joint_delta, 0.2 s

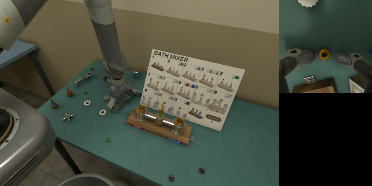R joints 1 55 1 114 -14 7 19, 532 -8 8, 8 -1 -100, 98 -18 8, 36, tips 0 -31 158, 30 121 160, 0 28 160, -30 121 160. Torso joints 908. Camera 72 -367 661, 62 34 -70, 49 -87 1

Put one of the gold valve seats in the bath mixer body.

R500500500500500500500492t500505500i500504496m500496500r500504496
